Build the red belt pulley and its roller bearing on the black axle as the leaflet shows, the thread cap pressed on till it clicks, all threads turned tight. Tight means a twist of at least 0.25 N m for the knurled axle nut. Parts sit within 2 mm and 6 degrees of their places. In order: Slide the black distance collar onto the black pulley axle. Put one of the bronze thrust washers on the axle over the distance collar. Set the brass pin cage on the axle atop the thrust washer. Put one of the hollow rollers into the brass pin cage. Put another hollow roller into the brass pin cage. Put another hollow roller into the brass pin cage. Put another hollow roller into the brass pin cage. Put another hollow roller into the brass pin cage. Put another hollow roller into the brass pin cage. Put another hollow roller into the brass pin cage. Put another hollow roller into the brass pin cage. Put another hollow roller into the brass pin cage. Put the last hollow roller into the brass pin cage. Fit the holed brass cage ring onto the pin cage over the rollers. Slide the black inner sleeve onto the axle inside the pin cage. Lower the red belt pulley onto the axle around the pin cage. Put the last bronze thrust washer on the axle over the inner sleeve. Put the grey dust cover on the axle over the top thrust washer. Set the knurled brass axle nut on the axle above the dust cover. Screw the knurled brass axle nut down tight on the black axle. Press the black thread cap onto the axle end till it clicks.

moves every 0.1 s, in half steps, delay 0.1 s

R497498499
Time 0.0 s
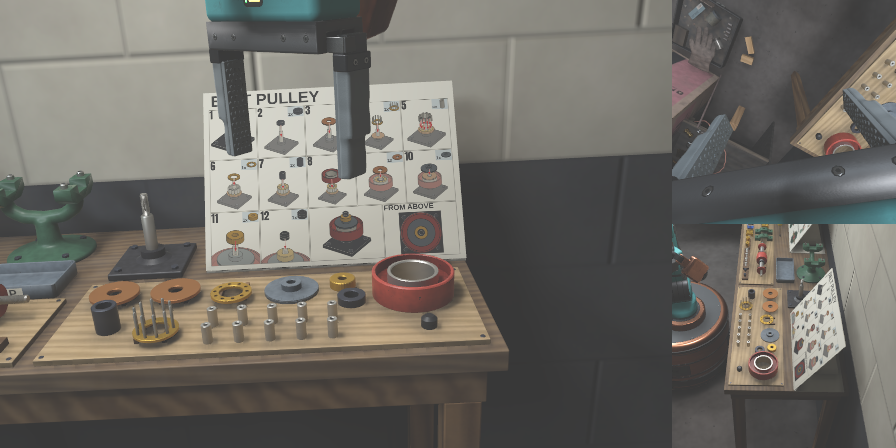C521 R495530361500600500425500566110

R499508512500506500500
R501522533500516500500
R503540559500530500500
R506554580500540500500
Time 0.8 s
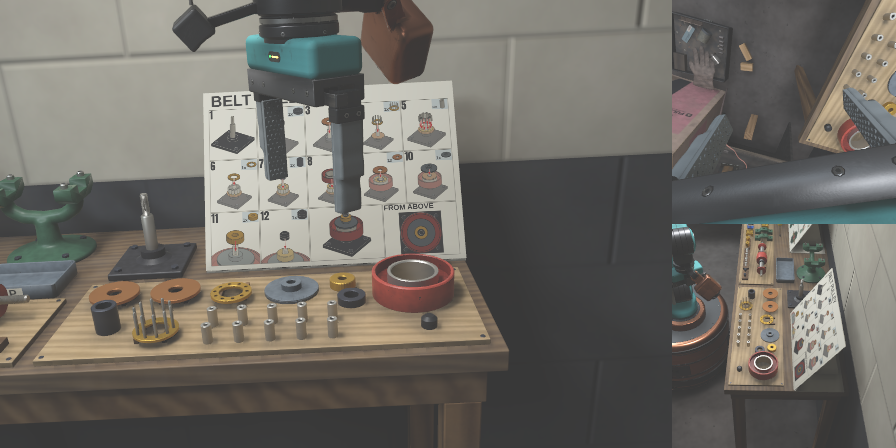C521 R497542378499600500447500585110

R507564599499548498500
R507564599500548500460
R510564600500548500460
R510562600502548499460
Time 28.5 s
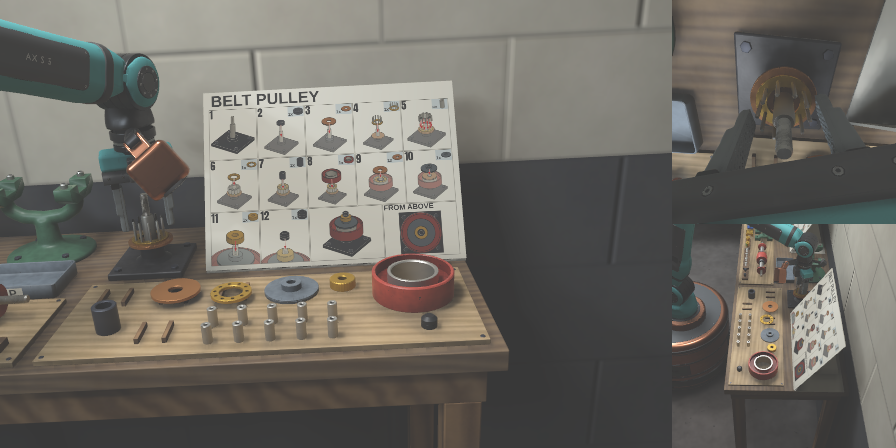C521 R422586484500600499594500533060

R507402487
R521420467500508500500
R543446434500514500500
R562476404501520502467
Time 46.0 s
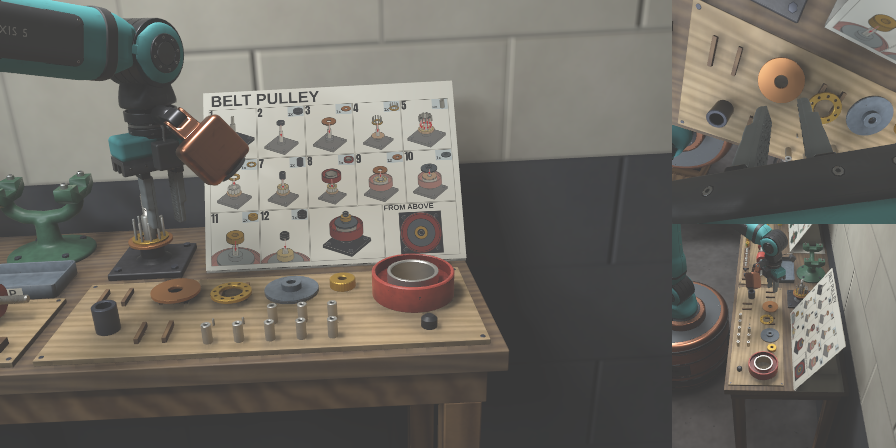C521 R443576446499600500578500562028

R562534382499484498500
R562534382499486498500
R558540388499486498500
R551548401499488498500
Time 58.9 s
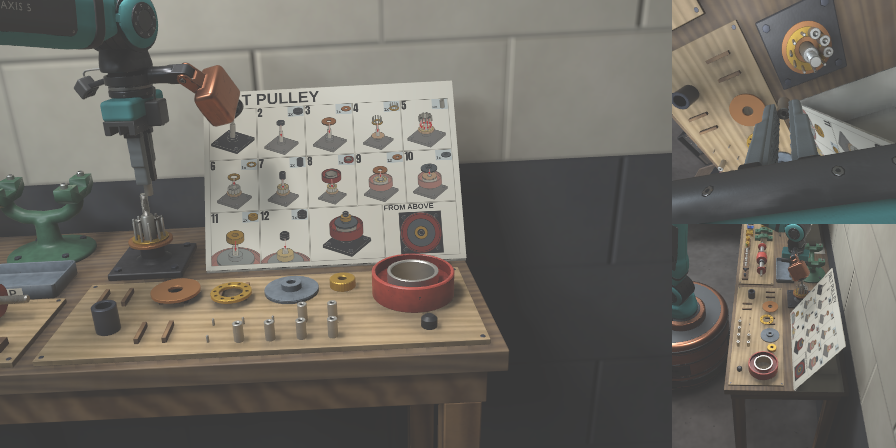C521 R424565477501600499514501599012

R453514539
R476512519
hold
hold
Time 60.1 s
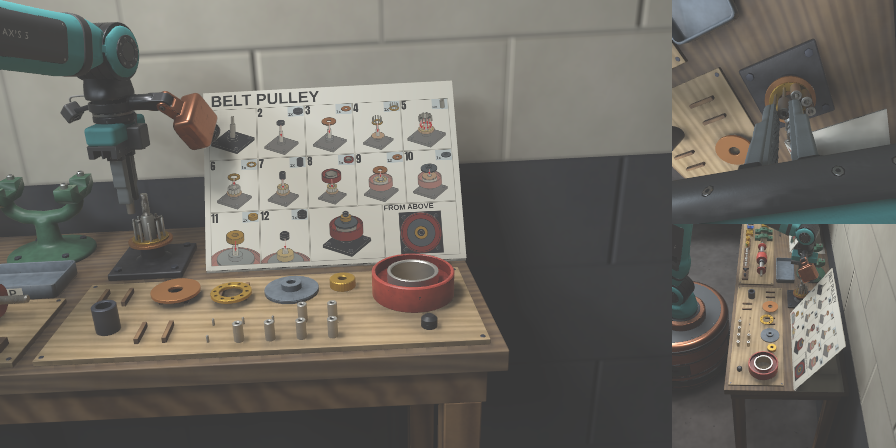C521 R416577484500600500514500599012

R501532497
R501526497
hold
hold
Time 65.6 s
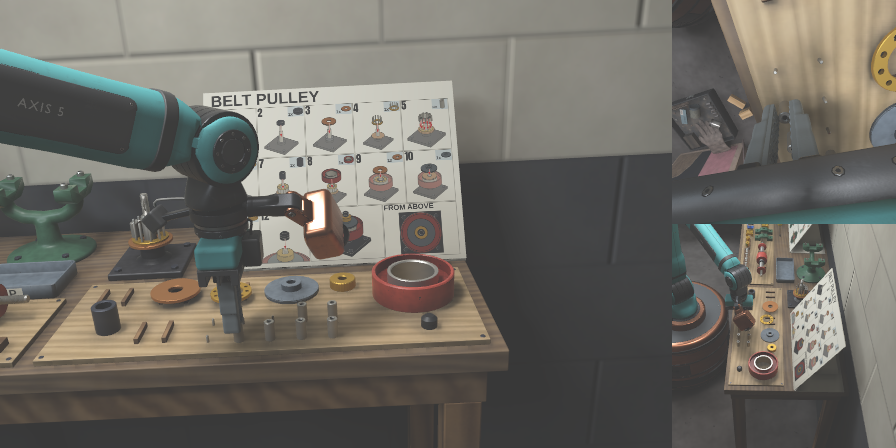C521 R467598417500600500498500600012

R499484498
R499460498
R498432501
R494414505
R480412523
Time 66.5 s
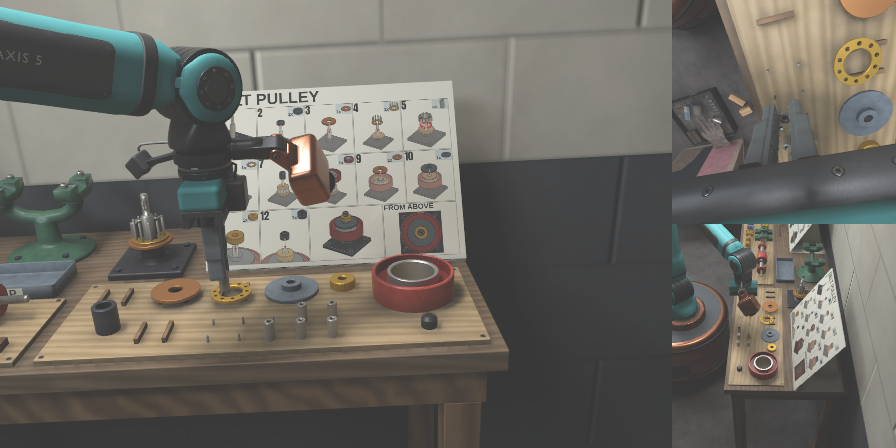C521 R462581423500600500498500600012

R412462602
R412462605
R412464605503502501500
R412464605
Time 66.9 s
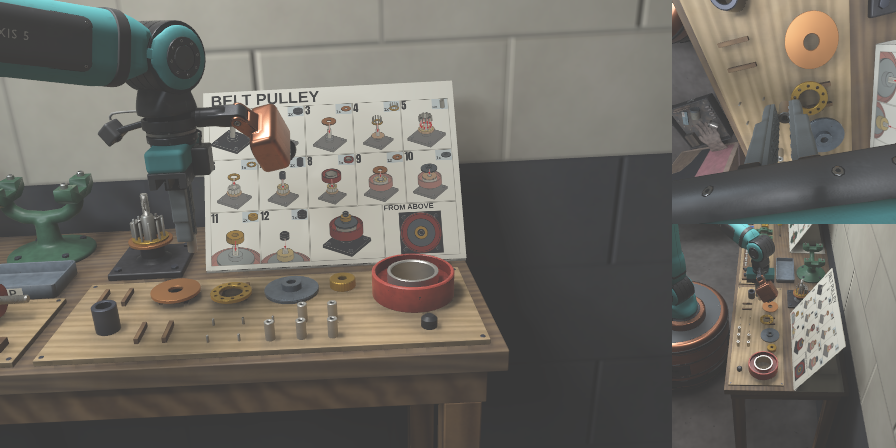C521 R449574440500600499498501600012

R412462605
R412464605501500502500
R412466605
R412472605
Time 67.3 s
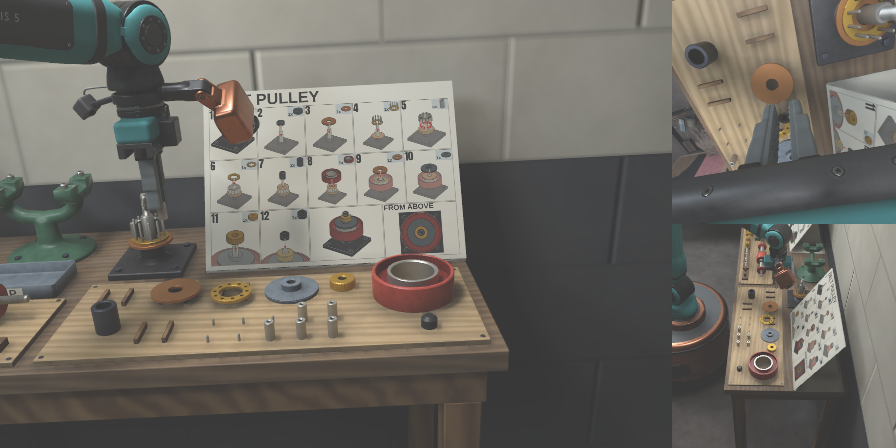C521 R433568459501600500498500600012

R412480605
R421494593
R439510571
R462516544
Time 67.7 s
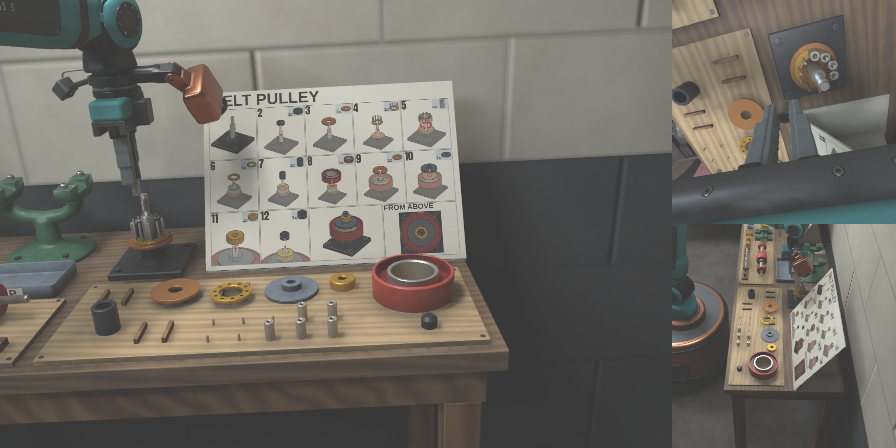C521 R420565476500600500498500600012

R481512521
hold
hold
hold
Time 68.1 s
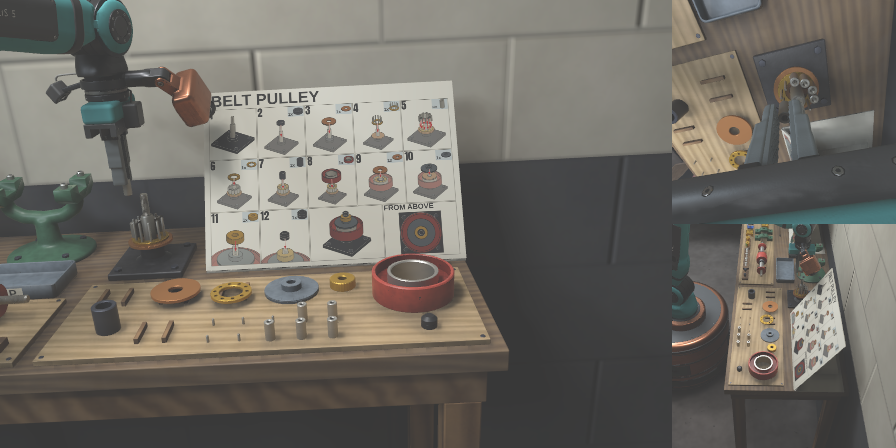C521 R416567481500600500498500600012

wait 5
R501520497
R501542497
R501560497
R501560497
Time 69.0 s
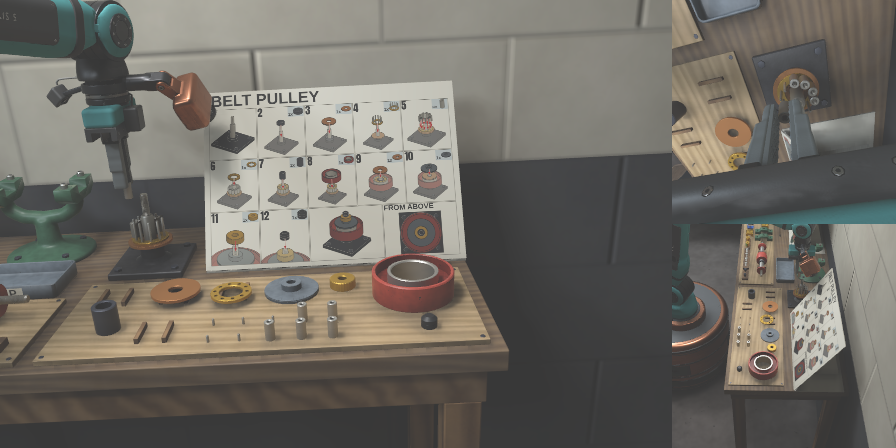C521 R416570480500600500498500600012

R501546497
R501536497
R500530496
R500532496
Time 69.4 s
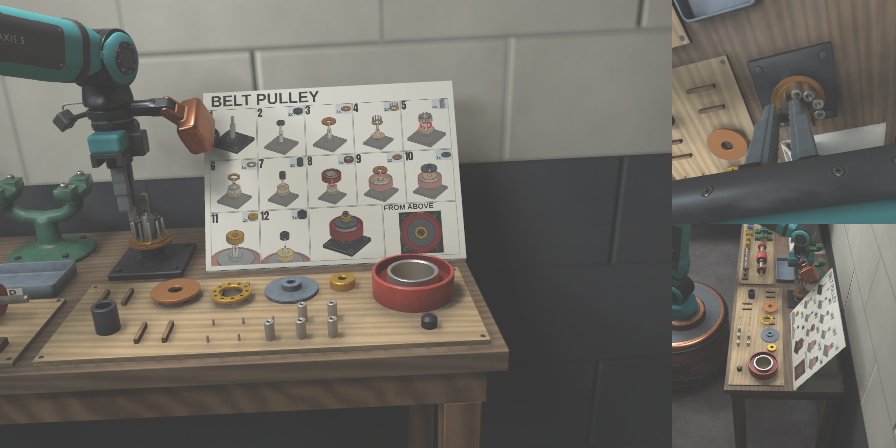C521 R417579480500600500498500600012

R500524496
hold
hold
hold
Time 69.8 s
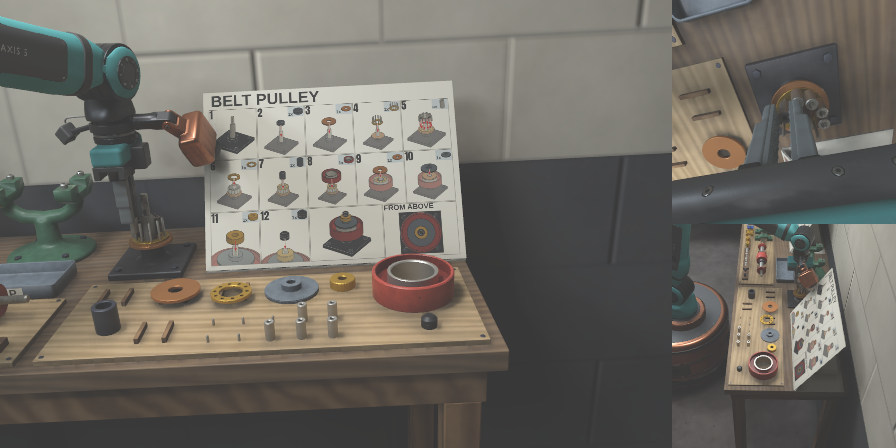C521 R417584480500600500498500600012

R499498498500500500510
R499498498500500500507
hold
hold
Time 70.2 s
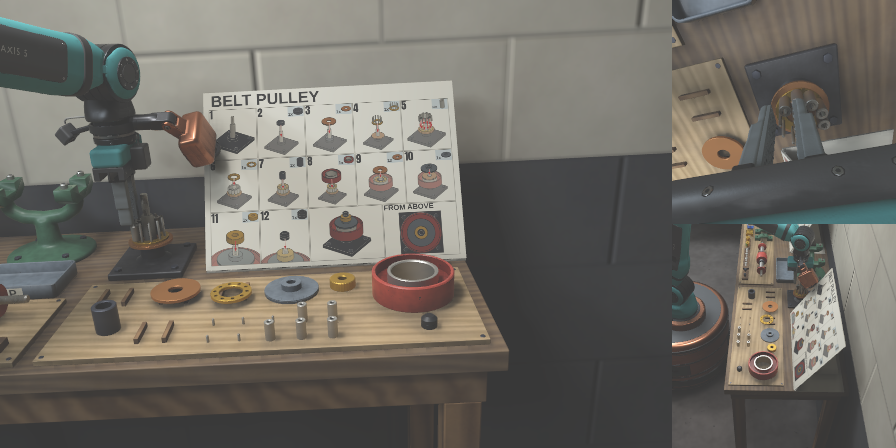C521 R416584480500600500498500600019

R501492497
R501470497
R501444497
R503420496
R511410490500504500500
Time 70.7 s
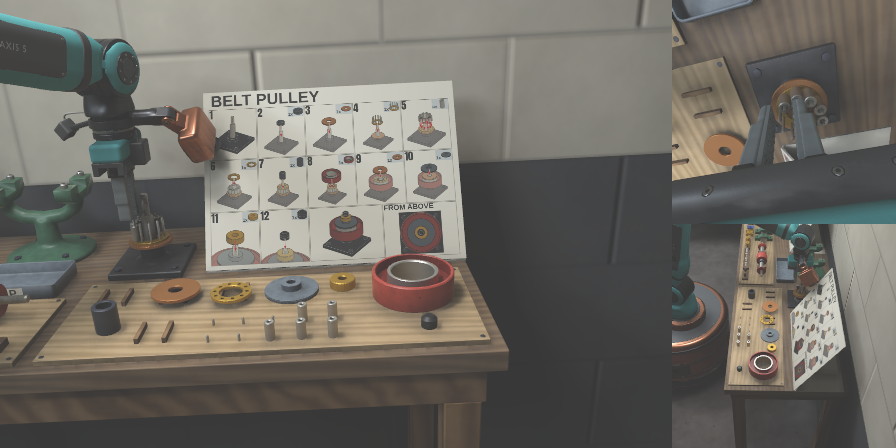C521 R416580480500600500498500600019

R538426472500514500500
R569452450500524500500
R597480429500534500500
R609500418500538500508
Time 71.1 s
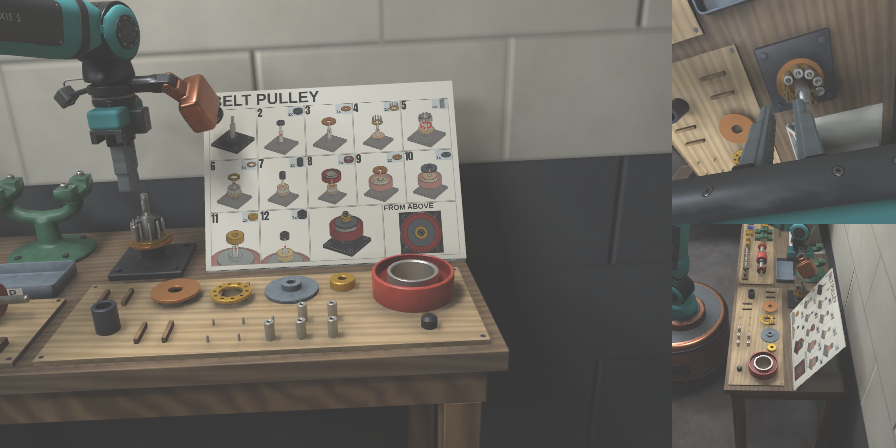C521 R421568477500600500504500600019

R613514414500540500500
R614524416500540500500
R616530415499542498500
R614530416499542498500
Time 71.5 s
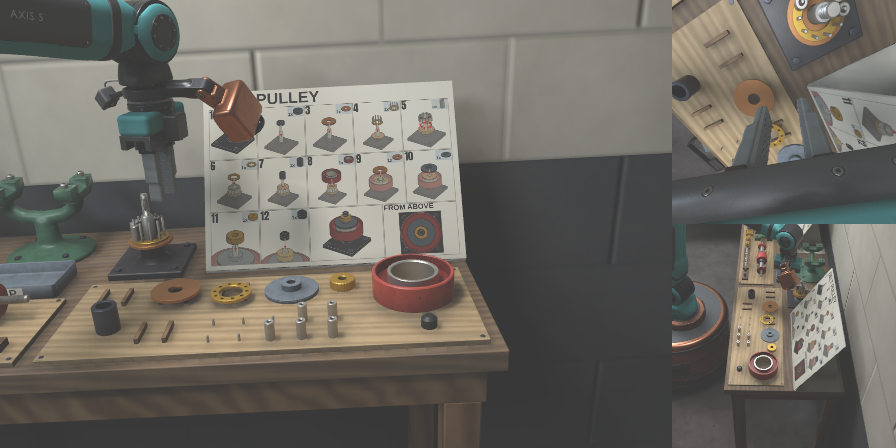C521 R441570463499600501528500596027

R614532416499542498500
R614532416499542498500
R614534416499540498500
R614534416499540498500
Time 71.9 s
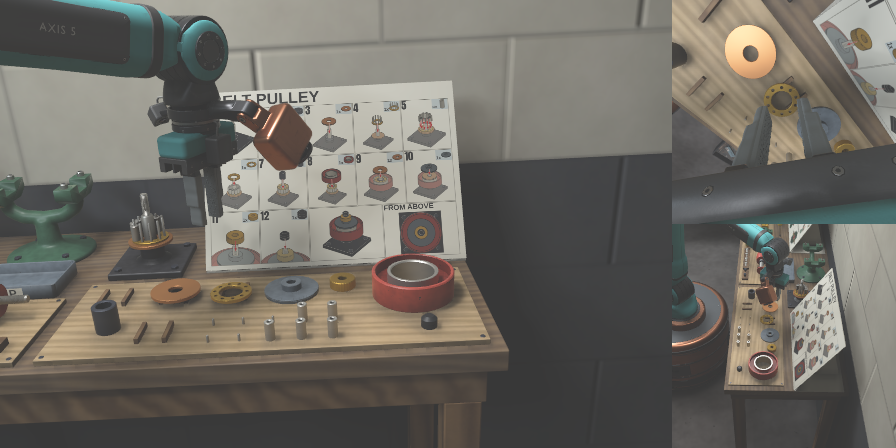C521 R457575451499600501548500588027

R614534416499540498500
R613534417499542498500
R605542423499538498500
R589552433499534498500
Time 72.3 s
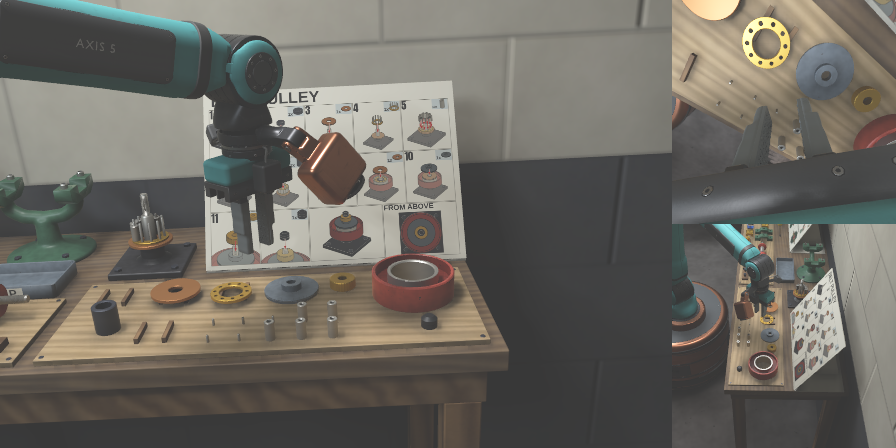C521 R476581437499600501566500575027

R563562453499522498500
R536562473499514498500
R514546488
hold
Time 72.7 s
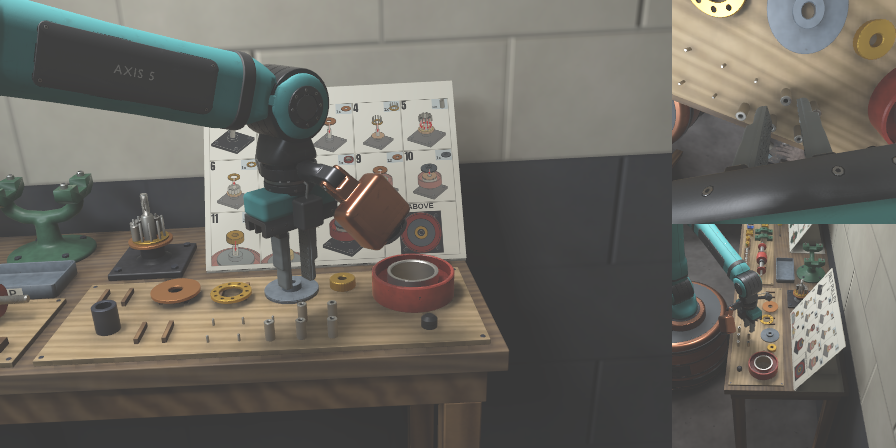C521 R488590428499600501577500564027

hold
hold
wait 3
R496498502
hold
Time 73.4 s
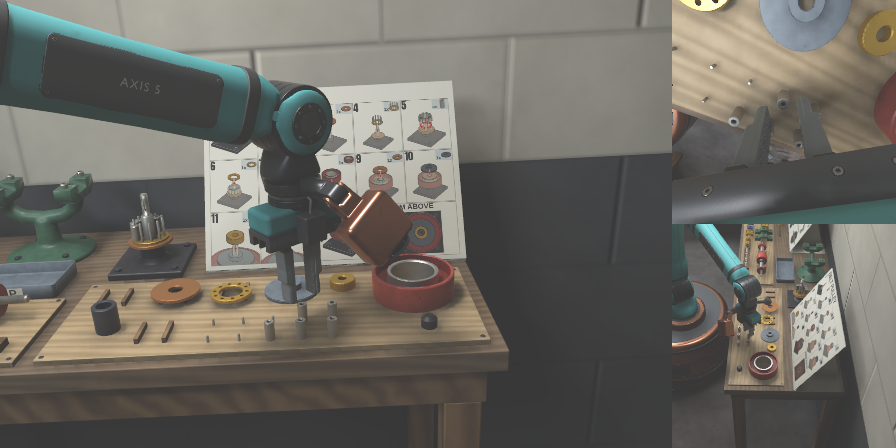C521 R488593428500600500578500563027

hold
hold
hold
R497506499
R497516499
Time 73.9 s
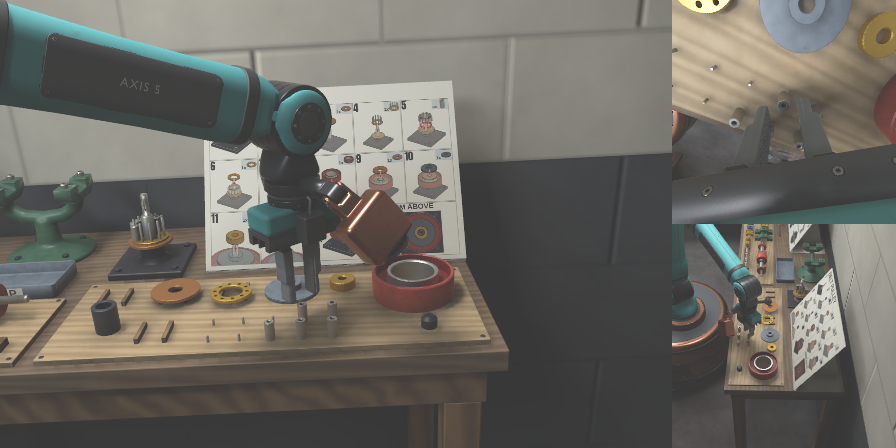C521 R488593428500600500578500563027

R497524499
R499524498
hold
R499506498
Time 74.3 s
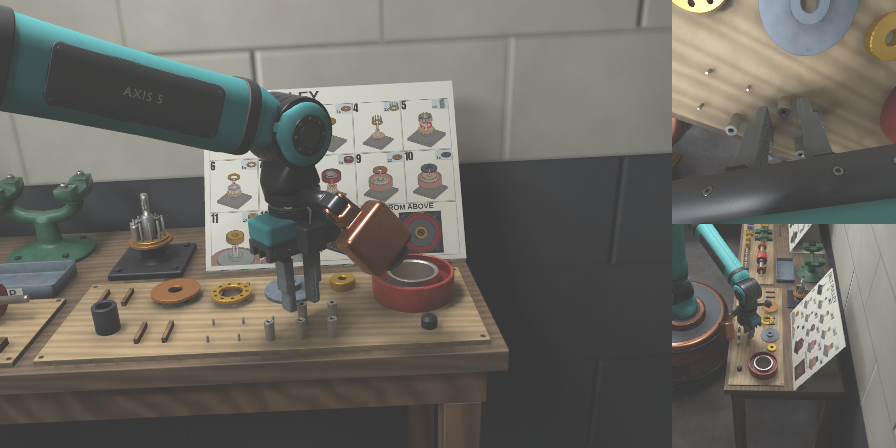C521 R488597428500600500578500563027

hold
hold
R497498499500500500473
hold
hold
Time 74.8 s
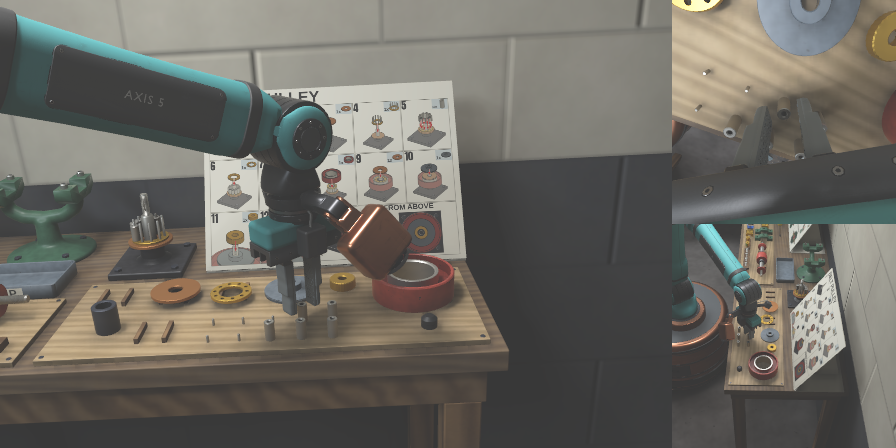C521 R488598428500600500578500563015

hold
R500492500
R500470500
R498444501
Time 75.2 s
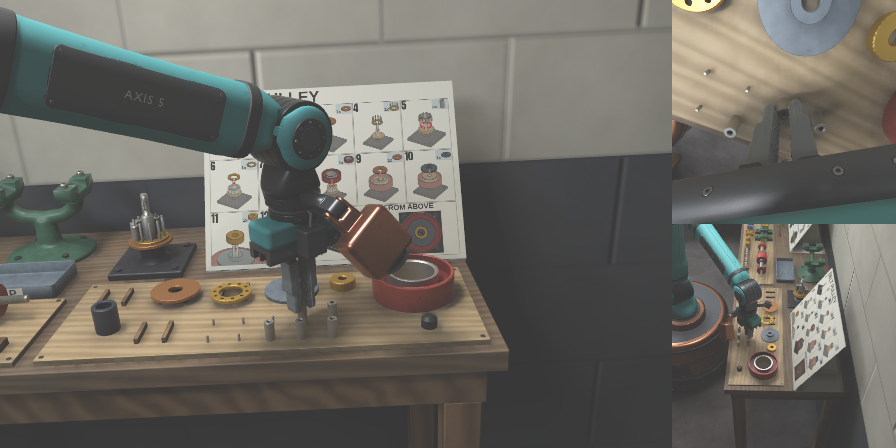C521 R488598428500600500578500563012

R493420504
R483410511500504500500
R458418528500514500500
R430430548500524500500
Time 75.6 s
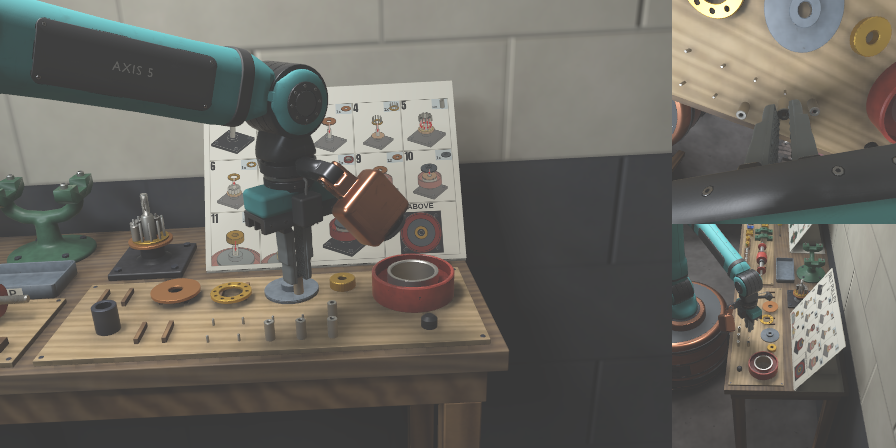C521 R487586429500600500578500562012

R405446565500532500500
R391454577500536500500
R387462582501538502500
R385464582501538502500
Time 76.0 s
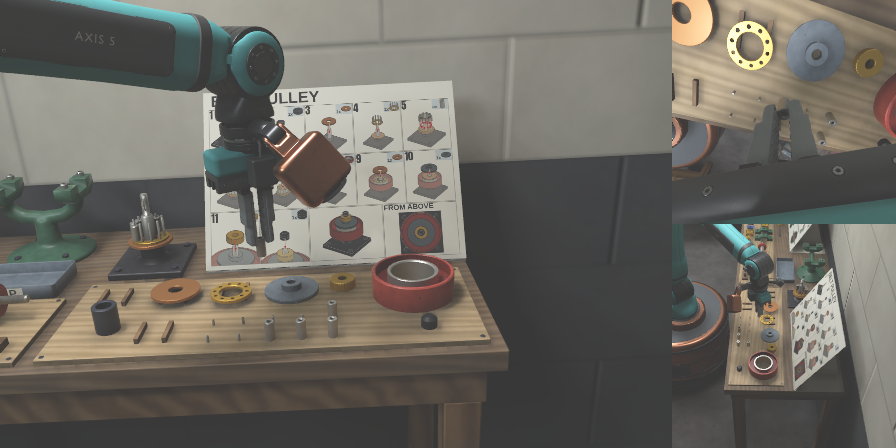C521 R473577440501600500588499547012

R385464582501538502500
R385462582501538502500
R385462582501538502500
R385464582501538502500
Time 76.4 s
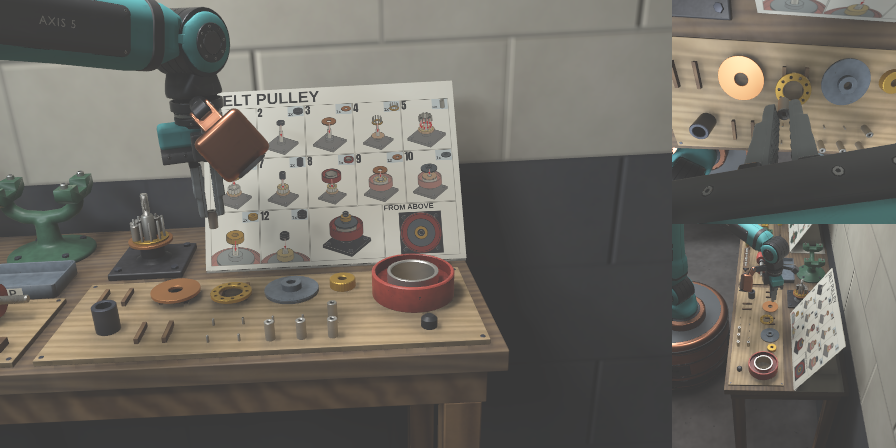C521 R454571453501600500596499527012

R382466582501538502500
R383468583501538502500
R383476583501538502500
R389486578501536502500
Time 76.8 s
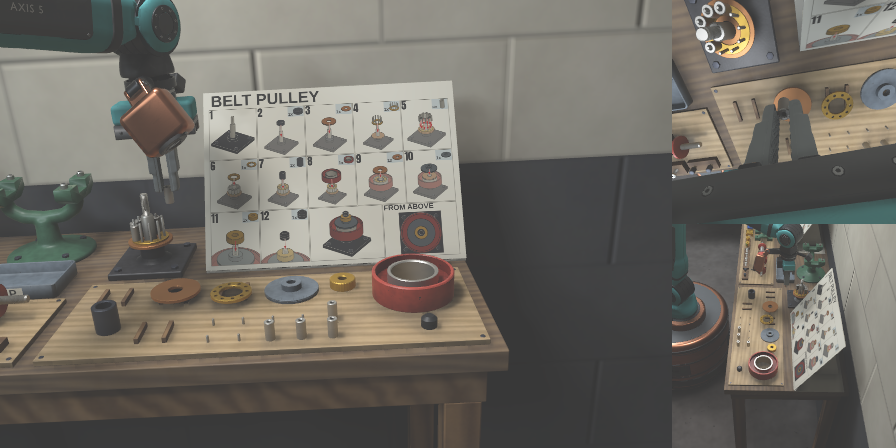C521 R434565469501600500600499503012

R410502565501530502500
R434514547501522502500
R462514526
R483508511501506502500
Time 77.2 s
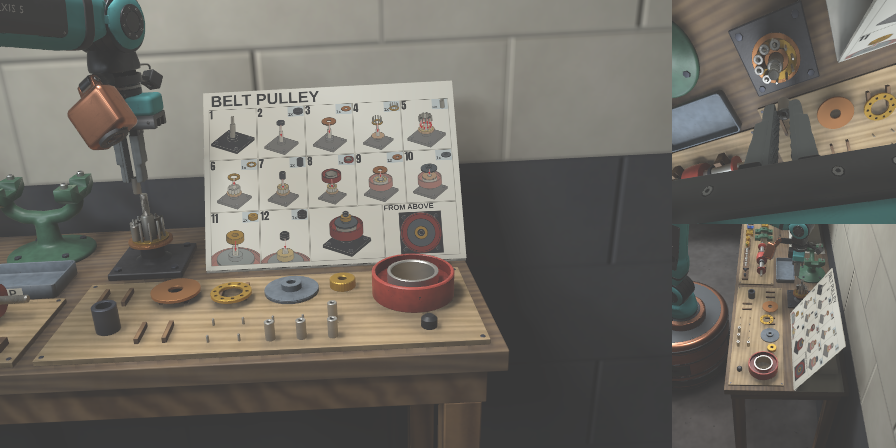C521 R422566478501600500599499489012

hold
hold
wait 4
R502496495
hold
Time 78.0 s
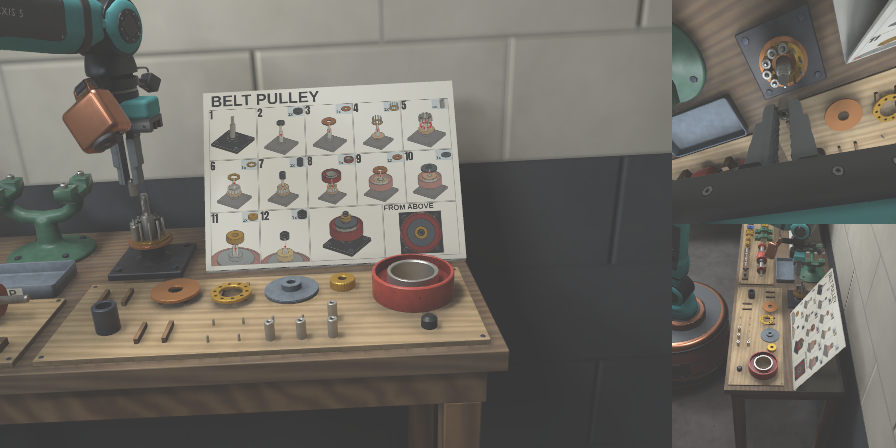C521 R420567479500600500599500488012

hold
hold
hold
R501520497
R501544497
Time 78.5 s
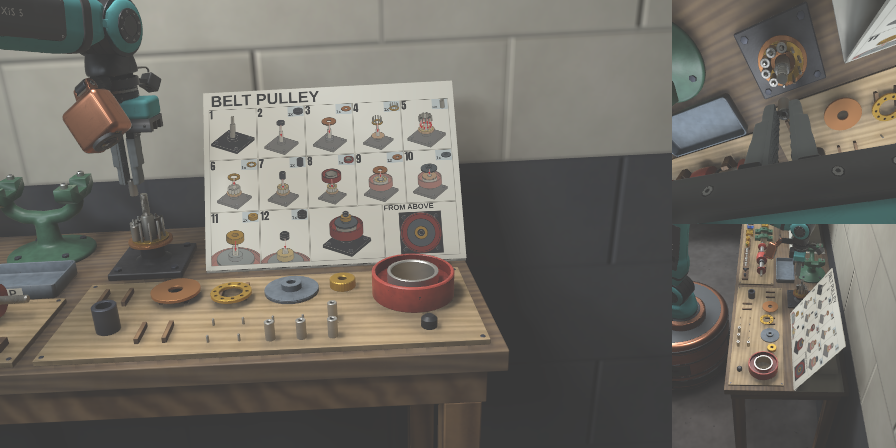C521 R421567478500600500599500488012

R501562497
R501562497
R499548498
R499536498
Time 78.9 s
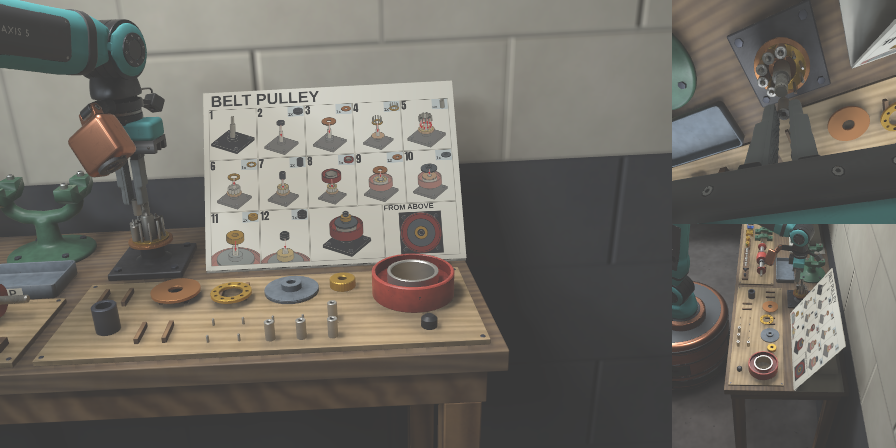C521 R421577478500600500599500488012

R499530498
R499532498
R501524497
hold
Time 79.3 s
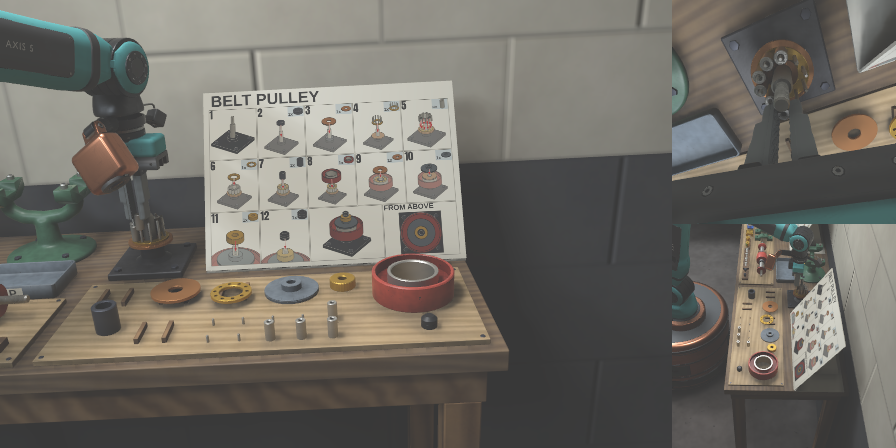C521 R421583479500600500599500488012

hold
hold
R499498498500500500510
R499498498500500500507
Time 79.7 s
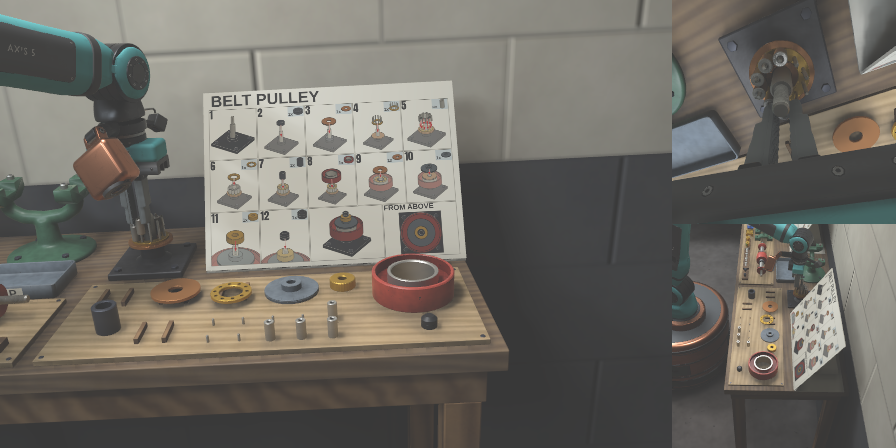C521 R421584479500600500599500488022

R499494498
R501472497
R501446497
R500422496
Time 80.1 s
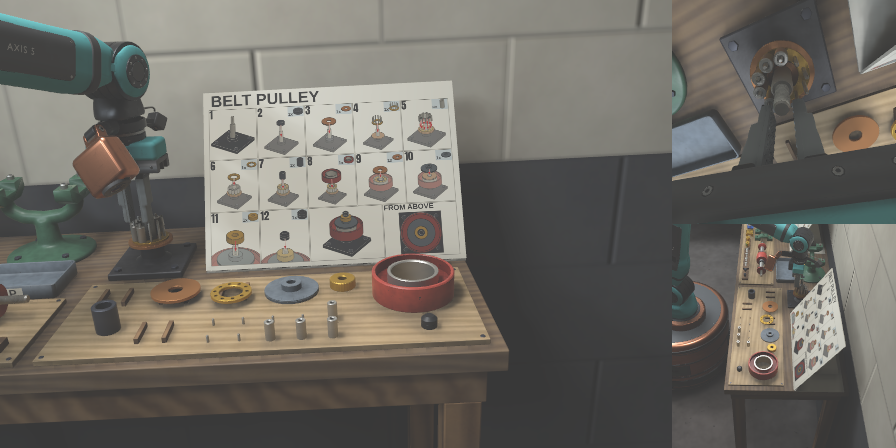C521 R421582479500600500599500488019

R506412490
R527426469500496500500
R553450444500490500500
R576476419500486500500
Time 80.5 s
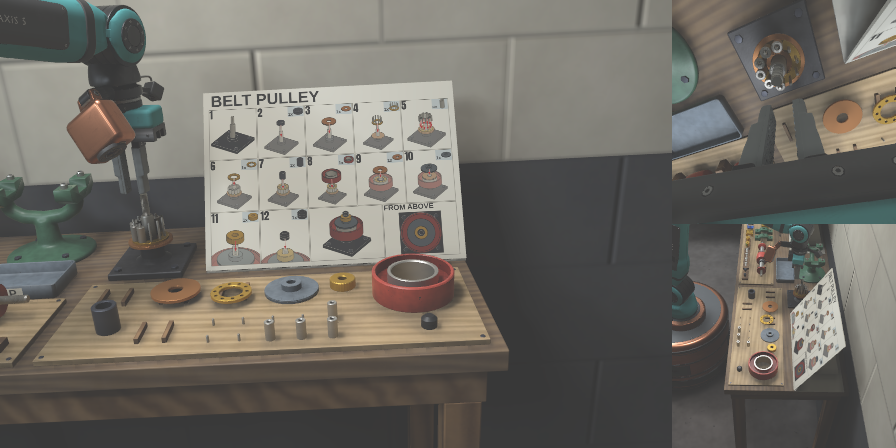C521 R424569475500600500599500490019

R588496404500484500508
R593510400500484500500
R595522399500482500500
R595528399502482499500
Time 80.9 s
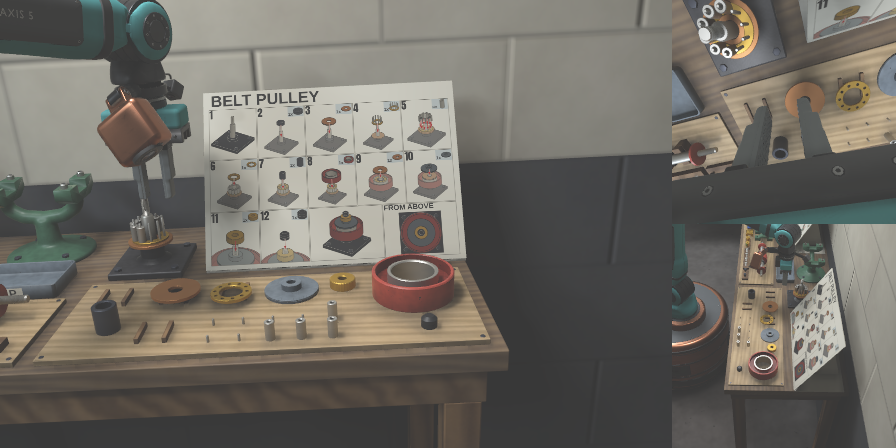C521 R436569462500600500600500498027

R593534400499482498500
R593534400499484498500
R594534401499484498500
R594534401499484498500
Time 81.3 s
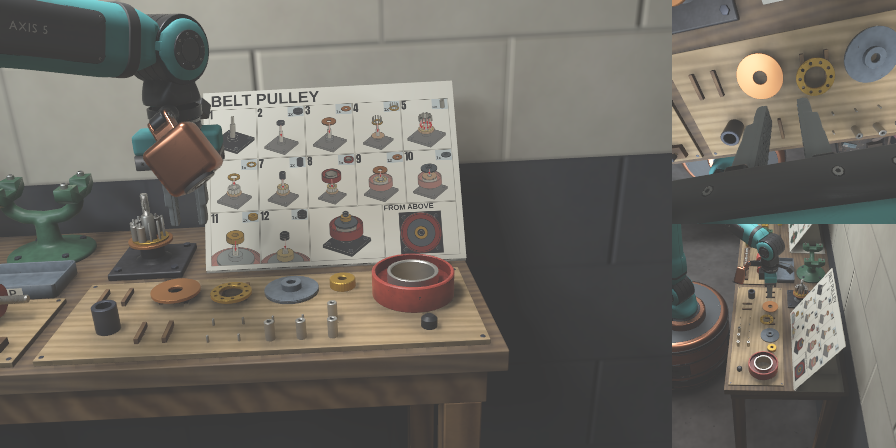C521 R453575444499600500600501509027

R593534400499484498500
R593534400499482498500
R592536402499484498500
R585544410499484498500
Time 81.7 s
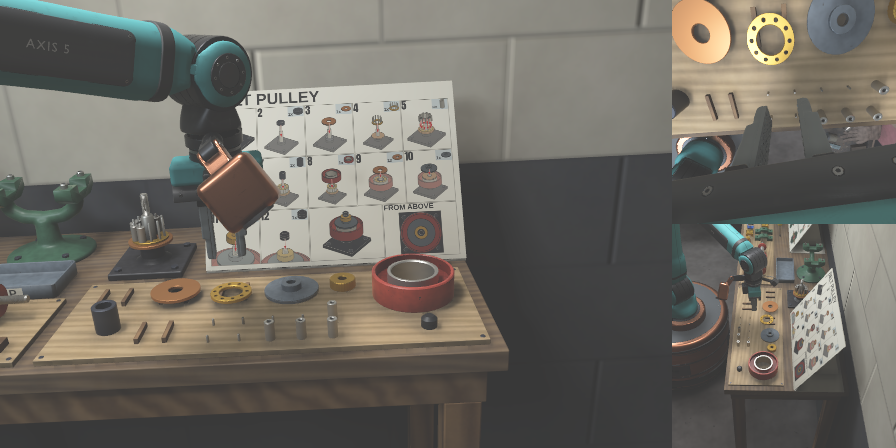C521 R468581428499600501598501518027

R571554422499488498500
R549560446499490498500
R527560469
R512544487
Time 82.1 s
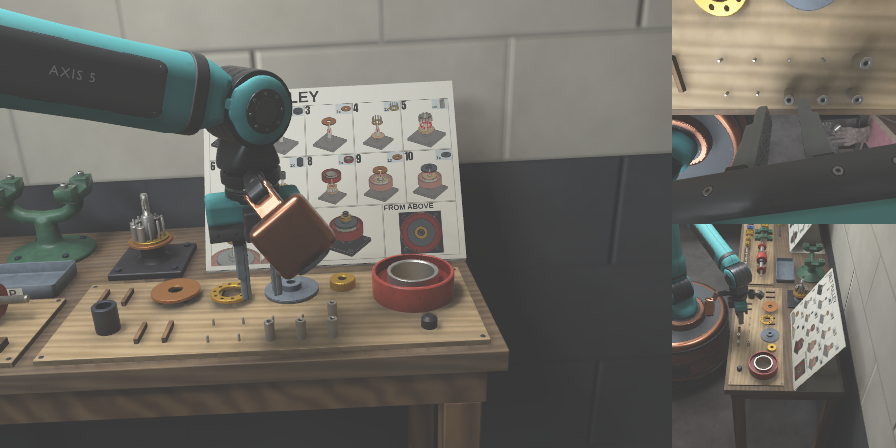C521 R477589418499600501597501524027

hold
hold
hold
hold
hold
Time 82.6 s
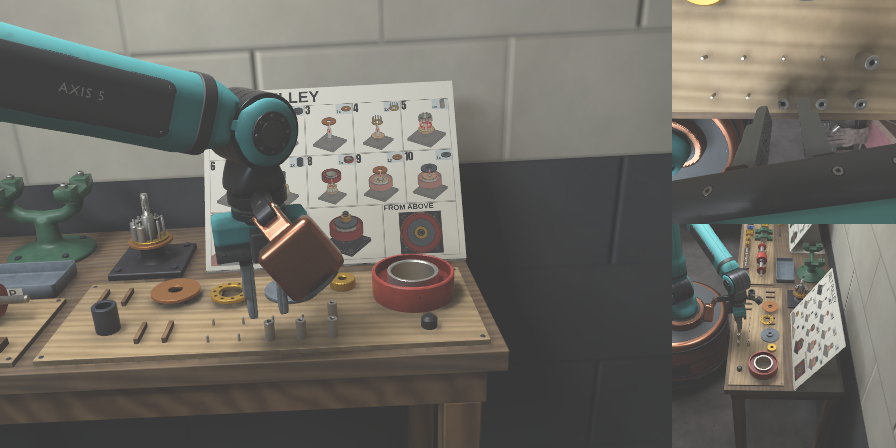C521 R478593417500600500597500525027

hold
R496498502
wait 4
R499506498
R497516499
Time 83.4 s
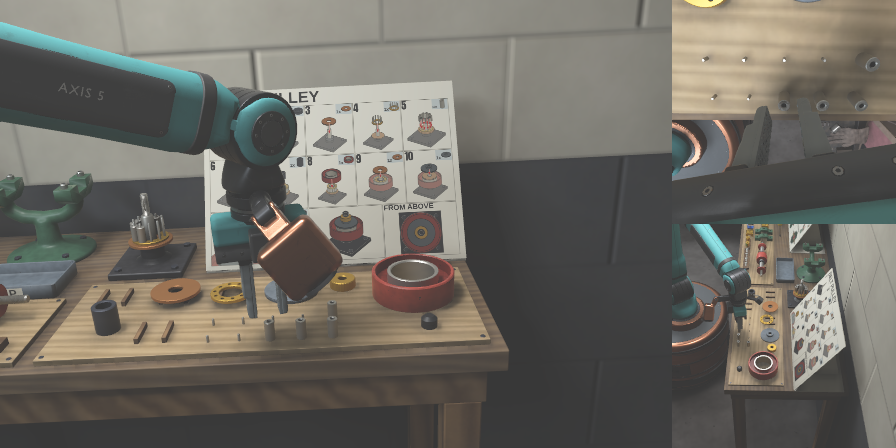C521 R478593418500600500597500525027

R497524499
R497524499
hold
hold
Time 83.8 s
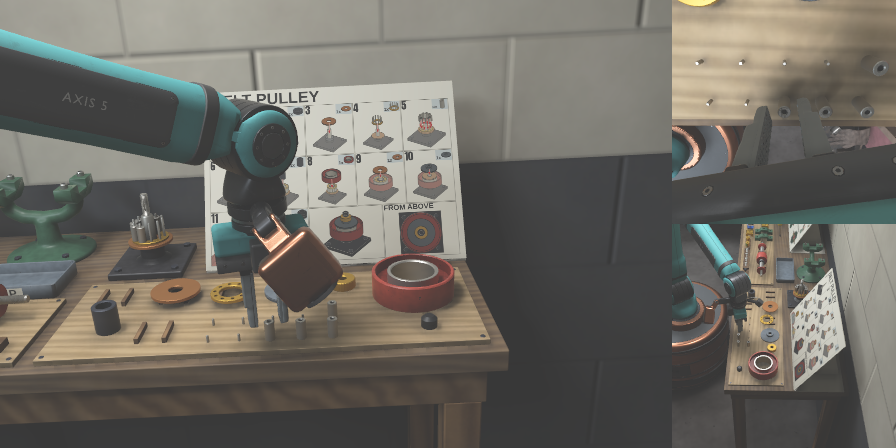C521 R478597418500600500597500525027

R499500498
hold
hold
R497498499500500500473
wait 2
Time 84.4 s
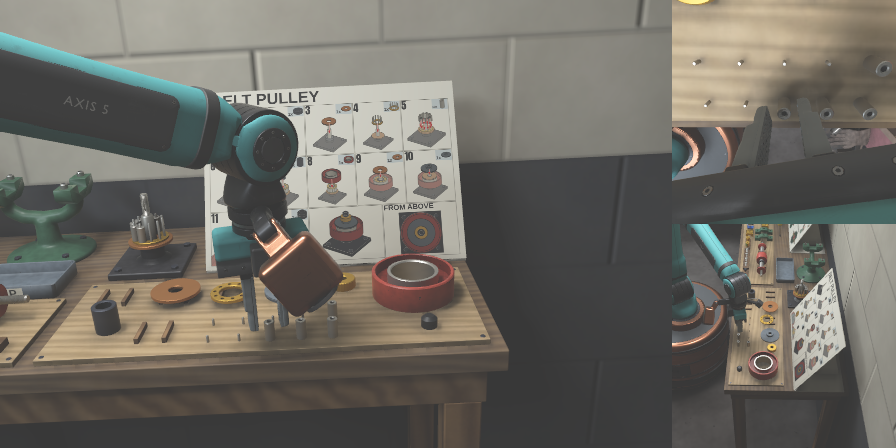C521 R478598417500600500597500525026

hold
R499484498
R499458498
R496432502
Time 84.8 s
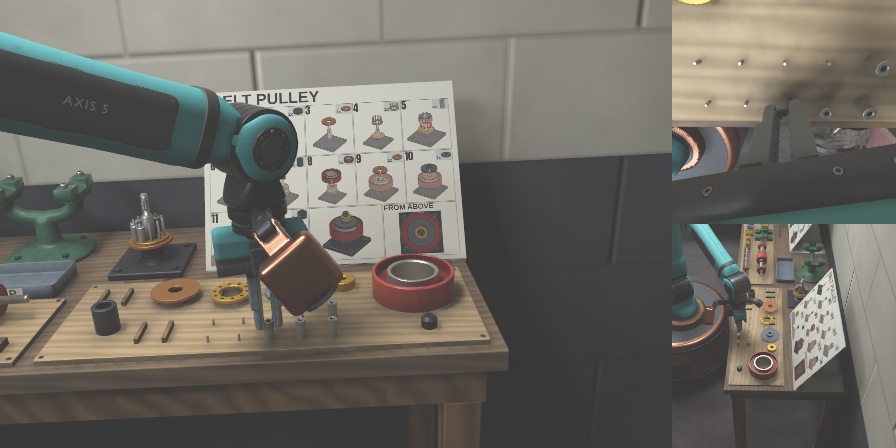C521 R478597417500600500597500525012

R494414505
R479414521500498500500
R458422546500494500500
R433436572500492500500
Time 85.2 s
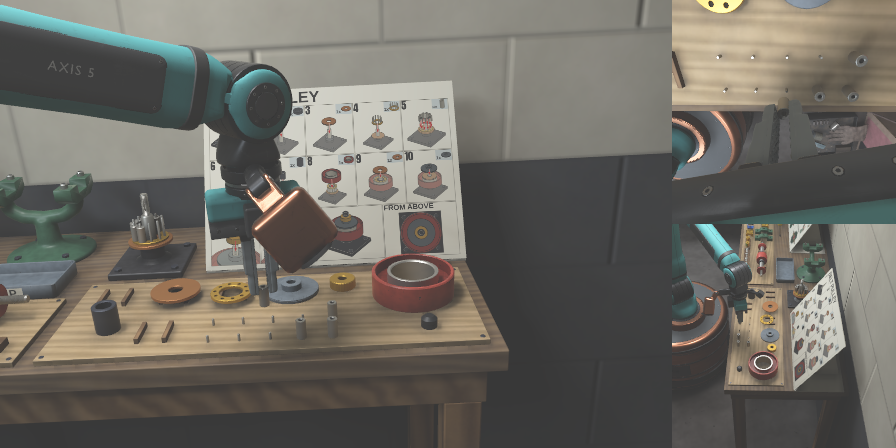C521 R477584419500600500597500525012

R417450589500490500500
R408458598502488499500
R407462600503488501500
R405462601503488501500
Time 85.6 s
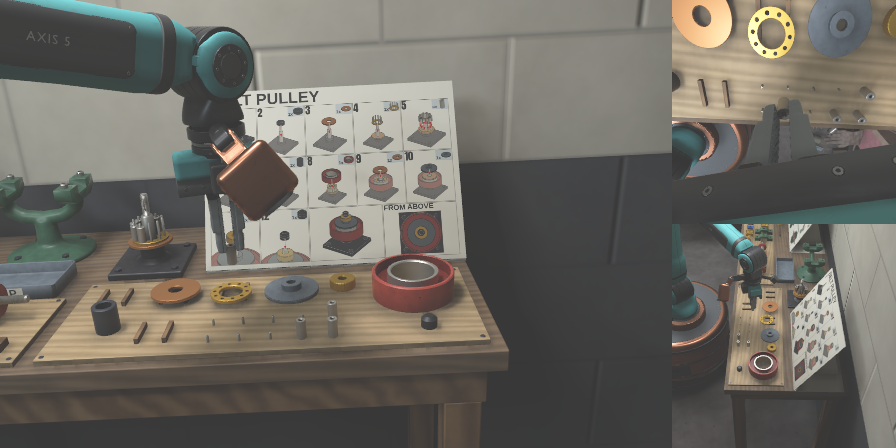C521 R462575435501600500595499531012

R405462601501488502500
R405464601501488502500
R405464601501488502500
R405466601501488502500
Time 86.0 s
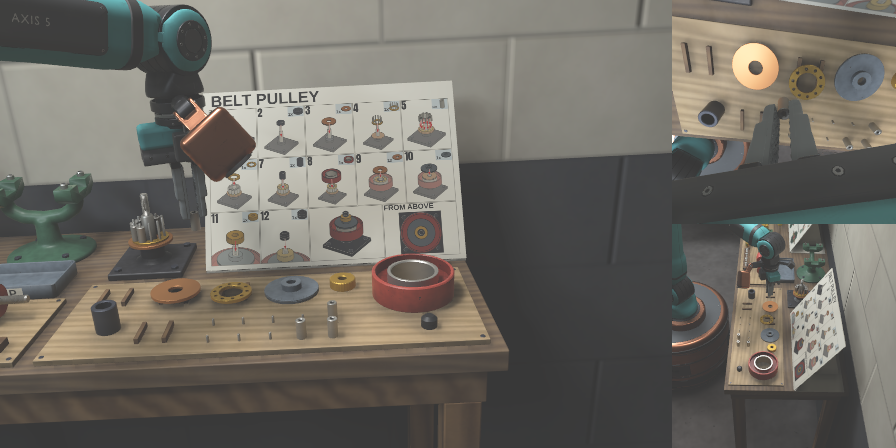C521 R449570450501600500593500537012

R405466601501488502500
R406472603501488502500
R406480603501488502500
R416494591501490502500
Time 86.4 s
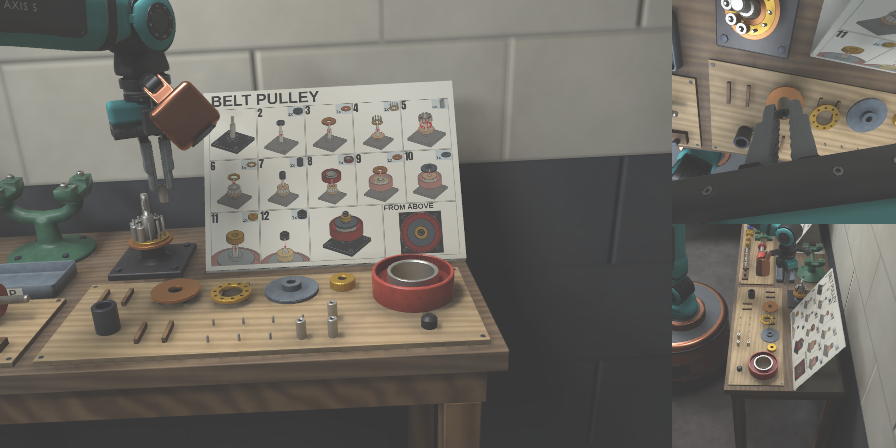C521 R435565467500600499591500543012

R434508569503492501500
R457516544
hold
hold
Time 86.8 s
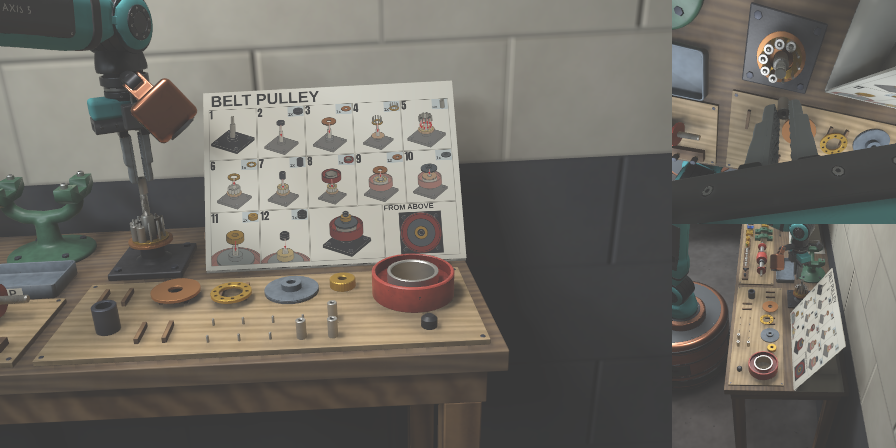C521 R424567479500600500589500546012

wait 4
R501498497
R503498496
hold
hold
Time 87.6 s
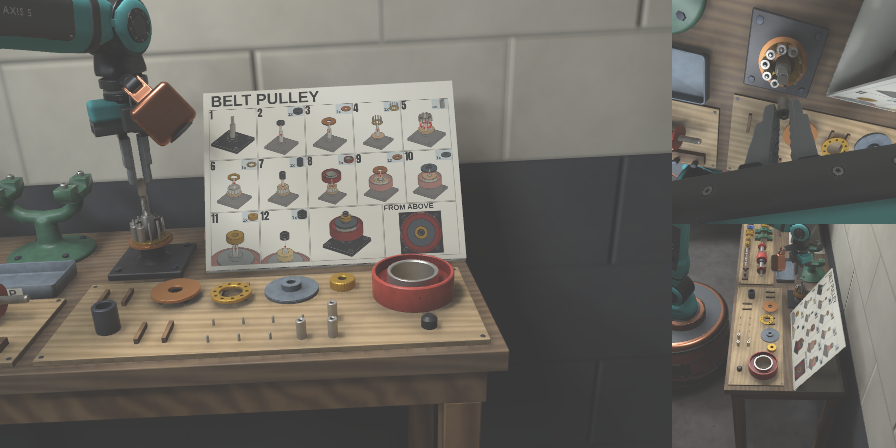C521 R424567479500600500589500546012

hold
hold
R501520497
R501542497
R501560497
